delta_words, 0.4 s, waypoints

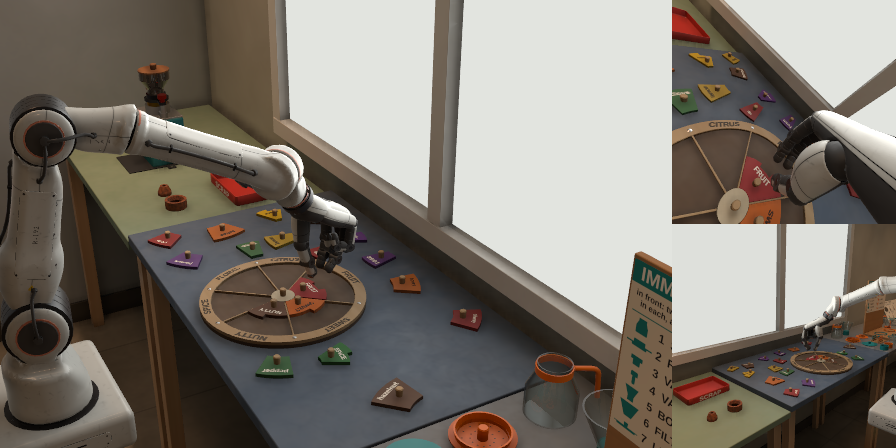R -47 842 1562, -2 100 1, 67 0 74, 17, tips 21 47 176, 34 86 178, 9 86 178, -14 59 89, -31 57 81. Base. Camera 1696, -1 43 90, 100 1 0

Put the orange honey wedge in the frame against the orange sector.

R right 143 down 1 away 28 cw 27 tipright 1 open 1t500499500i500500500m500500500r500498505l502498504 B500500500
